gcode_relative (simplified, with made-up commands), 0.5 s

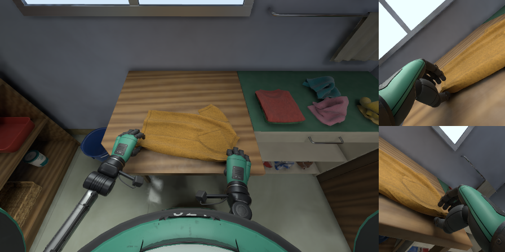R 325 -151 812, 55 -11 -83, 81 -17 56, 27, tips 15 26 124, 21 68 125, 4 68 125, -13 68 122, -28 69 109. L 401 201 810, 55 -11 -82, -81 17 -57, 27, tips 15 -26 125, 21 -68 125, 4 -68 126, -13 -68 122, -28 -68 109. Base. Head 0 52. Camera 99 0 1361, 57 0 -82, 0 -100 0

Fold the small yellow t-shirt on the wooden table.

T1 G91 G1 X-9.1 Y1.5 Z14.5 A0.0 B0.0 C0.0 S31.8
T1 M100 (thumb) 0.1 1.2 0.0
T1 M100 (index) -0.2 2.0 -0.4
T1 M100 (middle) 0.0 1.3 0.0
T1 M100 (ring) 0.0 2.0 -0.4
T1 M100 (little) 0.3 3.9 0.1
T2 G91 G1 X-8.0 Y1.5 Z14.5 A0.0 B0.0 C0.0 S31.5
T2 M100 (thumb) 0.6 0.7 -0.4
T2 M100 (index) 0.0 -1.8 -0.2
T2 M100 (middle) 0.0 -1.8 -0.3
T2 M100 (ring) 0.0 -2.0 0.0
T2 M100 (little) 0.5 -3.7 0.0
